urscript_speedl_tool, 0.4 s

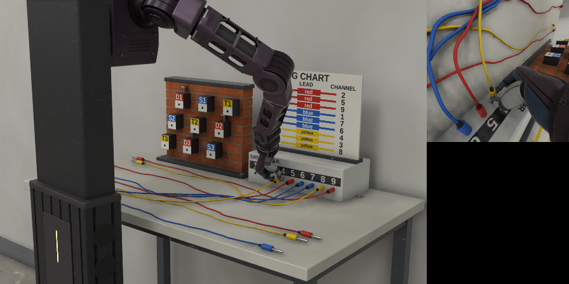R 197 521 1835, 66 70 28, -69 41 59, 2, tips 14 29 104, 13 49 105, 6 38 53, -8 36 47, -18 35 43. Base. Camera 561, 0 22 98, 100 0 0

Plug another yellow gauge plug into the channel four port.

speedl(in_tool([0.010, 0.003, -0.007, 0.00, 0.00, 0.00]), a=5)
rq_move(245)
set_thumb([-0.006, -0.065, 0.028])
set_index([-0.013, 0.065, 0.030])
set_middle([0.000, 0.000, 0.000])
set_ring([0.000, 0.000, 0.000])
set_little([0.000, 0.000, 0.000])
set_base([0.000, 0.000, 0.000])
